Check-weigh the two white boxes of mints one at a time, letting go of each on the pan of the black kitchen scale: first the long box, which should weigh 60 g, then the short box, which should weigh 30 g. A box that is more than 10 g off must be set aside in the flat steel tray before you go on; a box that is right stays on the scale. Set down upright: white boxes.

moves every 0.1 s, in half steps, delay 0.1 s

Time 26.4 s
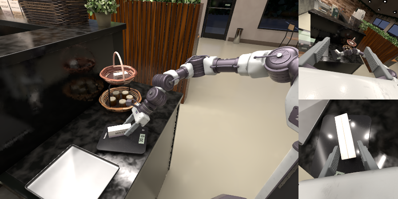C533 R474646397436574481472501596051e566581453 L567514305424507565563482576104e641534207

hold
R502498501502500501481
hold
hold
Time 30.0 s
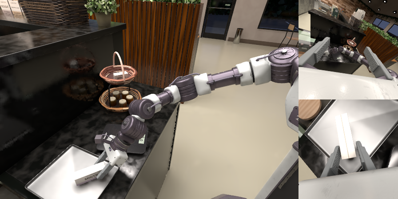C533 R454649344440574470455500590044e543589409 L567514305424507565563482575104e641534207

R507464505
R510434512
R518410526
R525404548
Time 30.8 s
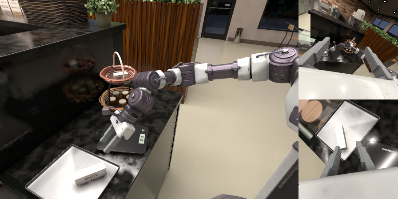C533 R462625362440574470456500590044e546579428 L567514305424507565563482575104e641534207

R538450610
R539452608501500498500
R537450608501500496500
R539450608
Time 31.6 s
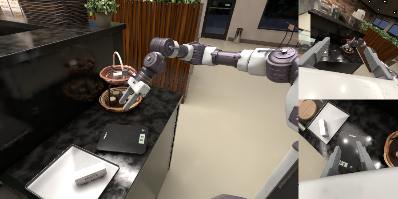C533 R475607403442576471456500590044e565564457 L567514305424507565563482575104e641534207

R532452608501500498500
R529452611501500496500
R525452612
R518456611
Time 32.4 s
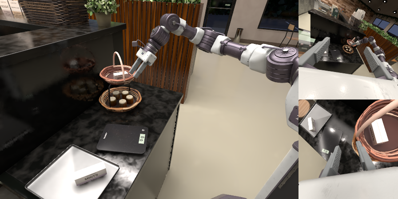C533 R480591446443577472455500590044e576553466 L568514306424507565563482576104e641534207

R457502580e434476454 Le498502499
R461506564e433460450 Le498502499
R469506550503500499500e437456445
R477506538e435444435
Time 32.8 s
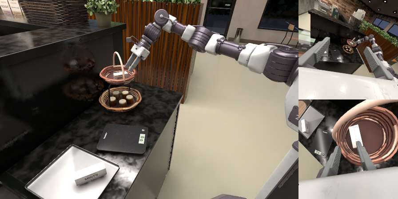C533 R472593460445578471455501589044e564548458 L567514306424507565563482576104e641534207

R486500527504502500500e448452444
hold
hold
hold
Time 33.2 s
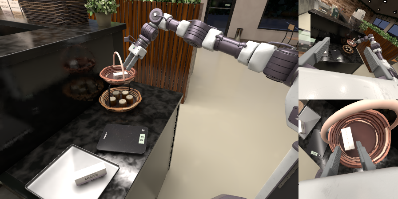C533 R470593463445579472455500589044e558541451 L567514305424507565563482576104e641534207

R493514495
R484530492
R478542490
R482542491
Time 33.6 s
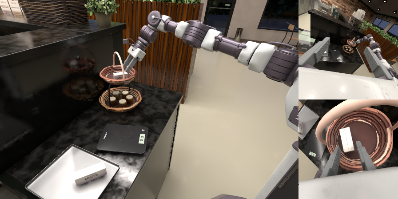C533 R467598462445579473456500590044e555542448 L567514306424507565563482576104e641534207

R489536494e491520495
R496528494e499520502
R501514496e502514505
hold
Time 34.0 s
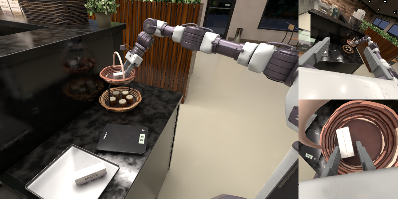C533 R465604462445579473456500590044e554546447 L567514306424507565563482576104e641534207

hold
hold
hold
R505498498
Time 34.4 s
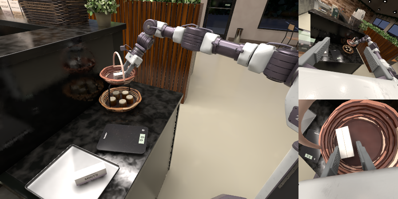C533 R464604462445579473456500590044e554546447 L567514305424507565563482576104e641534207

R505498498500502500487
hold
hold
hold
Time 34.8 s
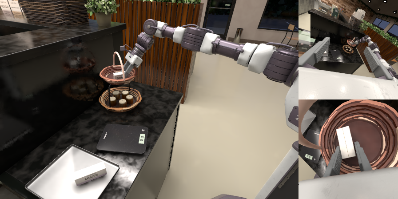C533 R464604462445579473456500590033e555546448 L567514306424507565563482576104e641534207

R505494498
R507478498
R511458500e503476499
R515438501e507464503
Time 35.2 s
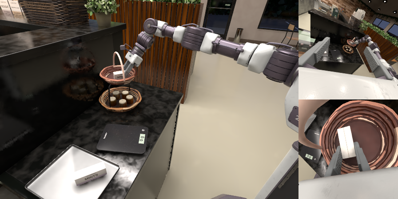C533 R465601462445579473456500590033e555544448 L567514306424507565563482576104e641534207

R516430502e506458500
R515438501e501460492
R511456500e498470489
R507478498e496486492
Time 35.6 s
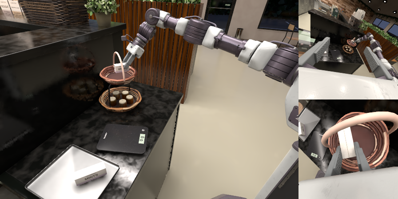C533 R467590463445579473456500590033e556537448 L568514305424507565563482576104e641534207

Re498496495
hold
hold
hold
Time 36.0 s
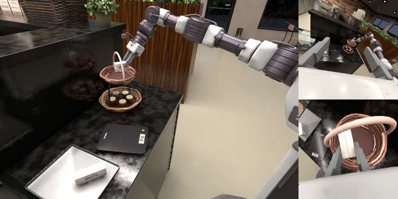C533 R467589463445579473456500590033e556536448 L567514306424507565563482576104e641534207

hold
R526498505
R546500513500502500500
R565500509
R567496491499504502500
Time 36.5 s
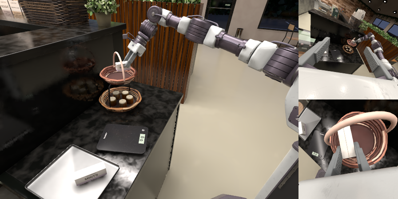C533 R471590464445579474457500590033e566541459 L567514305424507565563482575104e641534207

R568496472499504502500
R566494443500506500500
R562496414500504500500
R548506394500504500500
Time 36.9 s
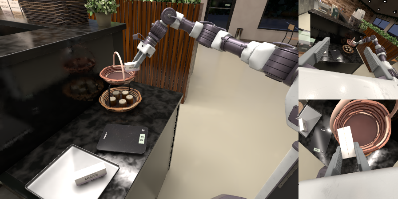C533 R483589458443579476461499592033e582548470 L568514306424507565563482575104e642534207

R534522387498504499500
R514538388498506499500
R501550389498506499500
R489560393498504499500
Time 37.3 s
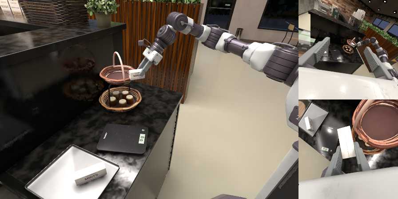C533 R488594438442579479464499593033e585550471 L567514305424507565563482576104e641534207

R481564397498504499500
R474568403500504500500e444496468 Le497502501
R471570406500504500500
R468568409499506502500
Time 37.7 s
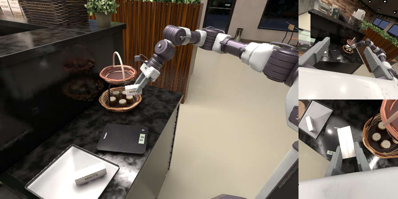C533 R484607419442579480468500595033e575550466 L567514305424507565563482576104e641534207

R469570412499506502500
R467572411499506502500
R466574413500504500500
R469576422500504500500
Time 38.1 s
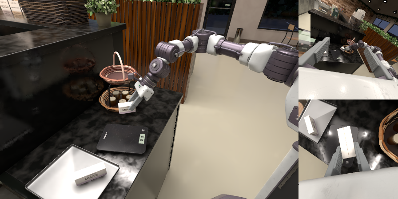C533 R477621402441579482471500596033e561552455 L567514305424507565563482576104e641534207

R476580433502504501500
R486584458
R492578480
R499560497499500502500
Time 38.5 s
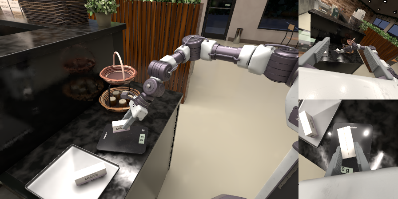C533 R473637391441579484474500596033e553558446 L567514305424507565563482576104e641534207

R502540501
R503518503
R502506501
hold
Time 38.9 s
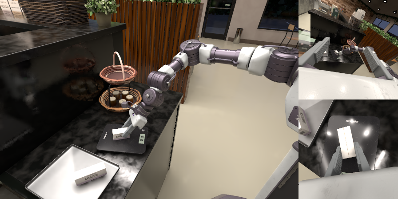C533 R473644391440579484473500596033e553561446 L567514305424507565563482576104e641534207

hold
hold
R502500501500500500518
hold
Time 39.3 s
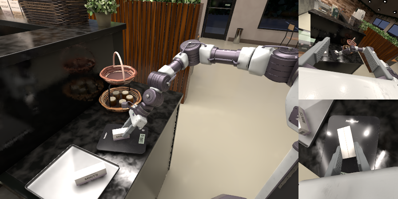C533 R473644391440579484473500596033e553561446 L567514305424507565563482576104e641534207

hold
hold
R503496499
hold
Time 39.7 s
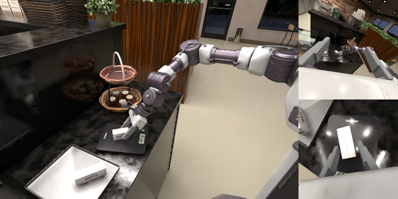C533 R473645391440579484473500596051e553561446 L567514305424507565563482576104e641534207

R506488500499500502500
R514470503498500506500e510484514
R519454505497500509500
R519450505498500510500
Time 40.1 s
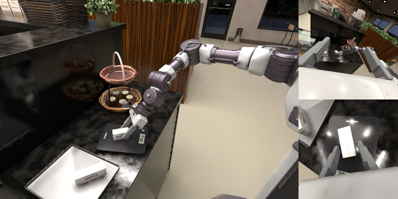C533 R474641391439577483474500596051e555559449 L567514305424507565563482575104e641534207

R518460504499500508500
hold
R504492500
hold
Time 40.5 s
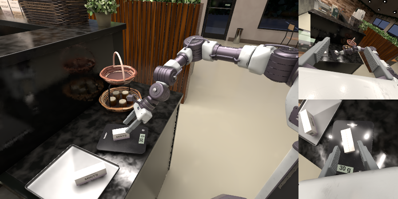C533 R476635392435574483473500596051e558558451 L568514305424507565563482576104e641534207

hold
R516484504500500500540
R533468508500500500540
R552448515499500502540
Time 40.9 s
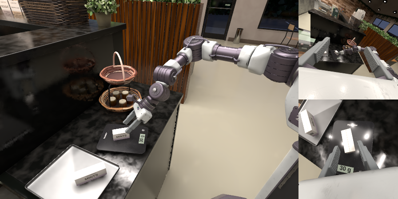C533 R477634392436575483473500596053e559557453 L567514305424507565563482576104e641534207

R564438517499500502540
R568436519500500500539
R562440517
R548454514
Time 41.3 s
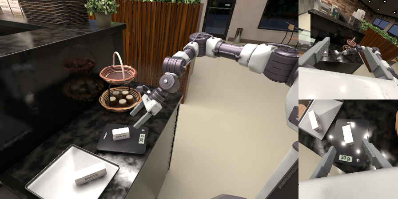C533 R489623395435574482473500596087e567553460 L568514306424507565563482575104e641534207

R533470508
R518484504
hold
hold
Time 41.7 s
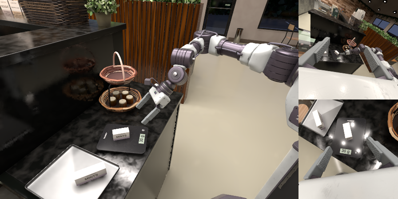C533 R494618397435574482473500596104e570552463 L567514305424507565563482576104e641534207

hold
hold
R503498499
hold
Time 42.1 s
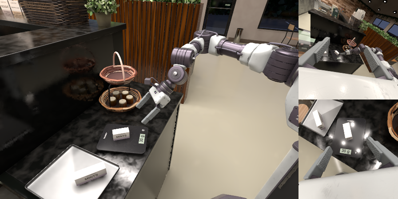C533 R494618397435574482473500596104e570552463 L567514305424507565563482576104e641534207

hold
hold
hold
hold
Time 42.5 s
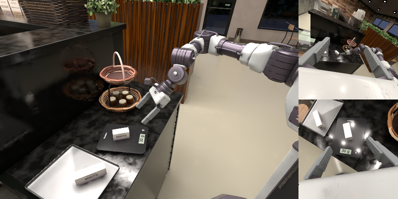C533 R494618397435574482473500596104e570552462 L567514305424507565563482576104e641534207

done
